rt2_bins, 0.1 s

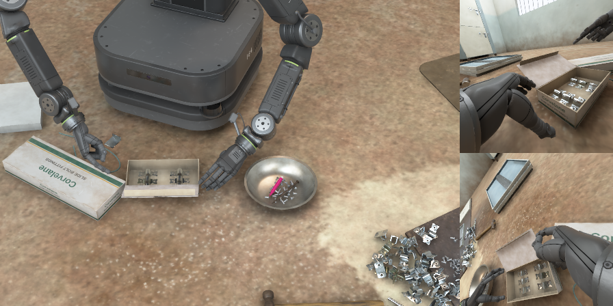R 481 15 150, -29 91 -30, 82 8 -56, 0, tips 27 66 80, 24 93 102, 5 34 54, -8 32 49, -18 32 46. L 365 240 40, 23 -59 -77, -96 -3 -27, 81, tips 12 8 103, 17 -90 104, 3 -92 103, -10 -89 102, -23 -88 86. Camera 1614 775 1482, -66 -25 -71, -36 93 1

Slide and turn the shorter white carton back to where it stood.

0 123 119 137 128 128 128 255 128 128 128 128 128 128 128 128 128 128 128 128 128 128 128 127 127 132 137 114 104 3 128 130 128 128 127 128 128 128 128 128 129 128 128 128 128
